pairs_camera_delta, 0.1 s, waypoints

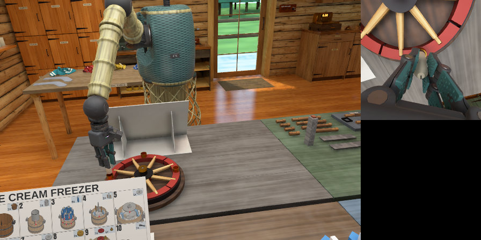R -291 164 1013, 5 90 43, -48 40 -78, 18. Base. Camera 696, -5 -90 -43

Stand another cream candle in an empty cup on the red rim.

position x=-1 y=+2 z=+1 rotation rx=+0.0 ry=-0.1 rz=+0.3 grip=-4 | base forward=+0 left=+0 turn_left=+0.0
